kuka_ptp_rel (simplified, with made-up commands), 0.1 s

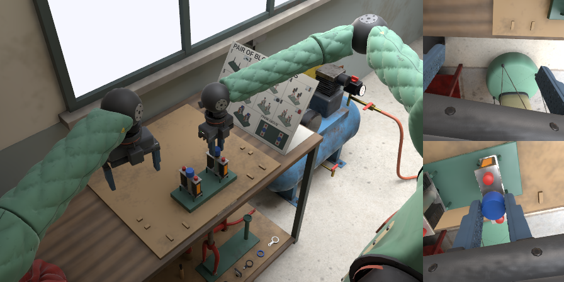R joints 94 44 -106 109 88 -77 69, 730 -169 154, 0 -1 -100, -7 -100 1, 27. L joints 104 48 -99 115 -82 87 -128, 697 173 325, 2 -1 -100, -26 -97 0, 110. Torso joints 636. Camera 86 550 1050, 51 -55 -66, -74 -67 -1

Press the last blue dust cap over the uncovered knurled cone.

R: PTP_REL {A1 0.07, A2 0.14, A3 0.05, A4 0.19, A5 0.01, A6 -0.08, A7 0.04}
R: GRIP(0.0)
L: PTP_REL {A1 0.02, A2 0.02, A3 0.01, A4 0.05, A5 0.00, A6 0.00, A7 0.03}
